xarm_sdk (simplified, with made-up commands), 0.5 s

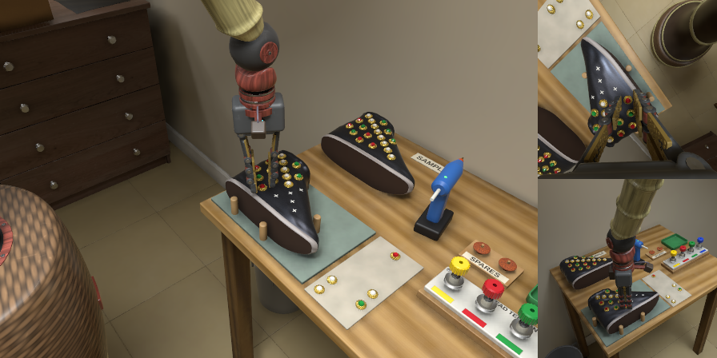R 561 57 119, 3 -2 -100, -91 42 -4, 24. Camera 226 -577 694, 38 68 -63, 88 -48 0
arm.set_servo_cartesian([560.5, 57.3, 118.5, -177.8, -0.3, -114.7])
arm.set_gripper_position(156)

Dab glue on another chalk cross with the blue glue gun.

arm.set_servo_cartesian([626.2, 31.4, 141.1, -173.2, -13.8, -106.1])
arm.set_gripper_position(413)
